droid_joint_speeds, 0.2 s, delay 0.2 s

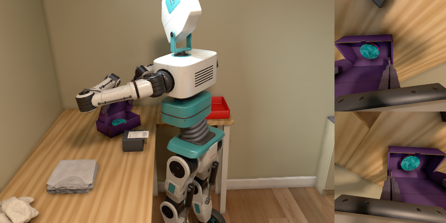R joints 76 16 -85 108 46 -99 100, 492 -24 155, 52 -6 -85, 20 98 5, 2. L joints 76 50 -83 120 52 -77 72, 516 178 156, 52 -6 -85, 2 100 -5, 2. Torso joints 401. Base. Camera -810 1212 873, 58 -71 -41, -79 -62 -4

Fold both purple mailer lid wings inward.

[-0.16, -0.13, -0.58, 0.20, -0.89, -0.20, 0.40, 1.00, -0.56, 0.19, -0.26, 0.35, -1.48, 0.17, 0.54, 1.00, 0.000, 0.000, 0.000, 0.00]
